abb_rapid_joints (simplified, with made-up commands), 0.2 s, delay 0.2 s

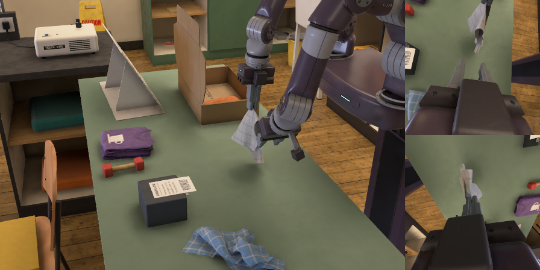R joints -26 12 30 106 -5 28 -60, 385 -42 226, 8 -1 -100, 100 1 8, 2. L joints 12 24 37 100 60 50 -156, 393 111 189, -1 -68 -73, -100 1 0, 35. Torso joints 807. Base. Camera 847 1189 815, -22 -86 -47, -97 25 -1
T_ROB_R: MoveAbsJ [-25.8,12.4,29.8,105.7,-4.7,28.3,-60.4], v10, fine, tool0;
T_ROB_R: g_MoveTo 1.7;
T_ROB_L: MoveAbsJ [12.4,24.3,37.4,99.6,60.2,49.6,-155.7], v10, fine, tool0;
T_ROB_L: g_MoveTo 34.8;
Set_torso [807.2];
Set_base [0.0,0.0,0.0];

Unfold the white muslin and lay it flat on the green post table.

T_ROB_R: g_MoveTo 0.0;
T_ROB_L: MoveAbsJ [8.7,27.3,41.9,97.4,67.8,47.4,-161.6], v150, fine, tool0;
T_ROB_L: g_MoveTo 25.8;
Set_base [0.1,-0.1,0.0];
